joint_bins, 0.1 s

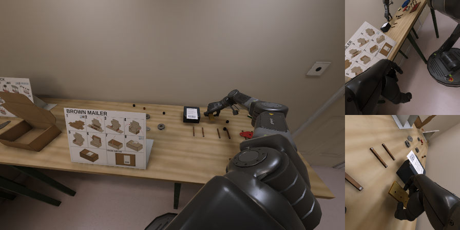R joints 37 76 -53 39 137 -65 -114, 375 -685 40, 20 -17 -97, 63 78 0, 22, tips 17 21 107, 17 71 108, 7 45 63, -10 41 57, -21 41 52. L joints -7 57 12 124 93 -88 -51, 281 293 123, -1 0 -100, -18 98 1, 40, tips 15 -9 124, 15 -85 125, 7 -43 74, -10 -40 66, -21 -39 59. Torso joints 368. Base. Head -39 41. Camera 57 -56 618, 58 -48 -66, -63 -77 0

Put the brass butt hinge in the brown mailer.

132 137 130 143 123 126 142 17 128 129 128 128 128 128 128 128 128 128 130 128 128 129 127 128 128 128 128 128 128 128 106 128 128 128 128 128 128 128 128 128 128 128 128 128 128 128 128 128 128 128 128 128
